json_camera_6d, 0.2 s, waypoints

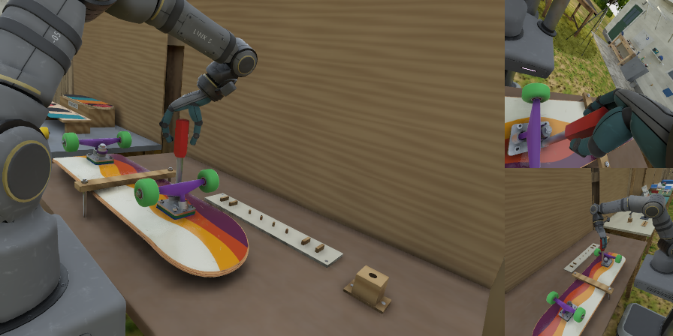R -159 -65 661, -13 95 28, -99 -12 -5, 38, tips 12 14 104, 18 65 105, 3 65 105. Base. Camera 377, 14 -95 -28
{"arm": {"position": [-0.159, -0.065, 0.661], "rotation": [0.018, 0.285, -0.958, -0.991, -0.123, -0.055], "gripper": 0.038, "thumb": [0.012, 0.014, 0.104], "index": [0.018, 0.065, 0.105], "middle": [0.003, 0.065, 0.105]}, "base": [0.000, 0.000, 0.000]}

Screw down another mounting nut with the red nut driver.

{"arm": {"position": [-0.159, -0.065, 0.661], "rotation": [0.092, 0.291, -0.952, -0.986, -0.106, -0.128], "gripper": 0.039, "thumb": [0.013, 0.013, 0.104], "index": [0.018, 0.065, 0.105], "middle": [0.003, 0.064, 0.105]}, "base": [0.000, 0.000, 0.000]}
